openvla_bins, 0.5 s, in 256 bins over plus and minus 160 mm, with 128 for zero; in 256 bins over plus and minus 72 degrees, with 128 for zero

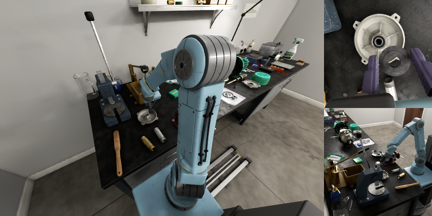R -96 -27 691, -19 43 88, 87 -34 35, 44. Camera 1506, 0 -73 -69

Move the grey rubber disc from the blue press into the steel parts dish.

216 111 145 127 132 131 152
